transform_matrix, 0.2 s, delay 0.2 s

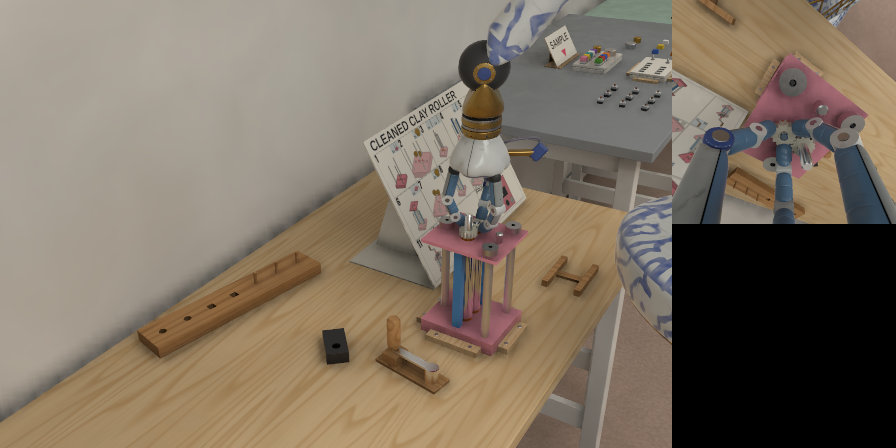R 339 289 200, -1 1 -100, -54 84 1, 20, tips 0 -18 146, 16 9 146, -16 9 146. Base. Camera -532 914 785, 80 -35 -48, -42 -90 -5
matrix: -0.840 -0.542 -0.005 0.339 -0.542 0.840 0.005 0.289 0.002 0.007 -1.000 0.200; gripper: 0.020; thumb: 0.000 -0.018 0.146; index: 0.016 0.009 0.146; middle: -0.016 0.009 0.146
base: 0.000 0.000 0.000

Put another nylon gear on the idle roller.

matrix: -0.841 -0.542 -0.005 0.339 -0.542 0.841 0.006 0.289 0.001 0.008 -1.000 0.199; gripper: 0.028; thumb: 0.000 -0.021 0.146; index: 0.019 0.010 0.146; middle: -0.019 0.010 0.146
